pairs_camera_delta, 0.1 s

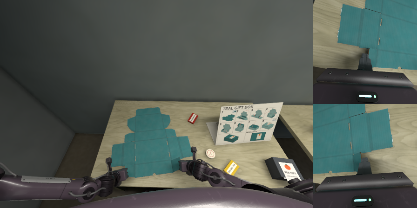R 162 360 745, -19 26 95, 98 4 19, 0. L -198 395 716, 8 23 97, 97 -23 -3, 0. Base. Camera 862, 0 -64 -77

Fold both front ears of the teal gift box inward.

R: position x=-22 y=-4 z=-8 rotation rx=-4.9 ry=-6.8 rz=+3.0 grip=+1 | L: position x=+22 y=-9 z=-4 rotation rx=-3.2 ry=+7.3 rz=-3.4 grip=+1 | base forward=+0 left=+0 turn_left=+0.0
